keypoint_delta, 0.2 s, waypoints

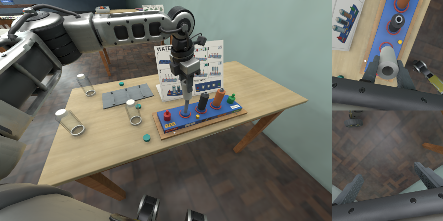R 491 235 89, 0 100 1, 17 -1 98, 110. L 80 258 383, 22 97 11, 43 0 -90, 35. Base. Head 15 46. Camera 463, 0 72 70, 100 0 0

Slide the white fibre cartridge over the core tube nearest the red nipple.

L503500501498500504502500496 B500500500 E500500
